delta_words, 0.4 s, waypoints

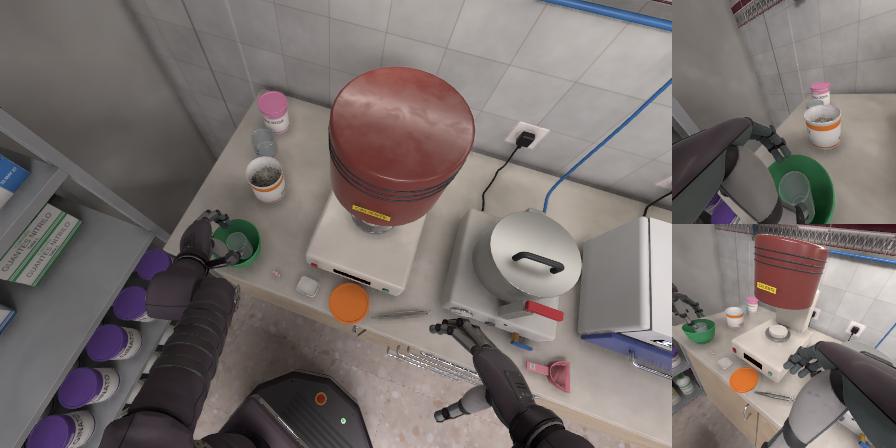R 184 590 -25, -42 91 4, 10 0 100, 114, tips 15 -25 137, 21 110 140, 4 110 141, -13 110 136, -28 111 118. L -239 712 259, 27 91 30, 47 15 -87, 62, tips 15 -3 140, 24 -80 140, 6 -81 140, -9 -32 70, -22 -32 62. Camera 828, 1 92 39, 100 -1 0

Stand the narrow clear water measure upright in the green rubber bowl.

R right 0 tipaway 0t500500500i500500500m500500500r500500500l501500501 L left 24 up 72 near 14 open 1t500500500i500499500m500499500r500500500l500500500
